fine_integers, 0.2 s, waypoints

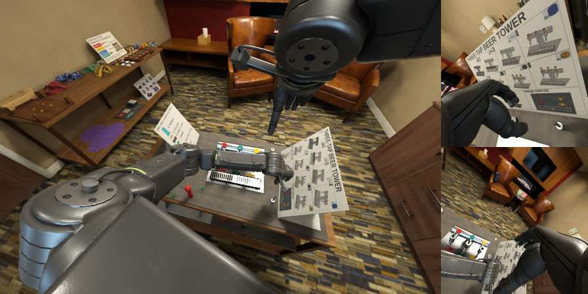R 407 56 569, 0 0 -100, 100 0 0, 81, tips 13 -10 103, 18 89 104, 3 90 105, -11 90 102, -24 88 86. L 517 -46 176, 0 0 -100, -81 58 0, 37, tips 12 -14 104, 19 -64 106, 5 -64 106, -8 -34 55, -18 -33 50. Base. Camera 121 39 774, 56 32 -77, 49 -87 0
40737,5587,56946,-22214,-22200,44,8060,1254,-1037,10329,1775,8900,10427,331,8963,10528,-1055,8991,10218,-2364,8786,8575,51674,-4581,17554,14303,-27949,31,3701,1226,-1444,10448,1949,-6407,10550,538,-6403,10559,-796,-3409,5511,-1783,-3271,5012,0,0,0

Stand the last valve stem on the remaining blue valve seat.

40749,5558,56931,-22207,-22196,39,8060,1252,-1034,10330,1776,8898,10428,330,8961,10529,-1056,8989,10218,-2365,8784,8576,49291,-5865,11188,16564,-26663,28,3728,1232,-1440,10449,1967,-6481,10538,489,-6410,10571,-797,-3409,5515,-1769,-3273,5023,-3,8,2
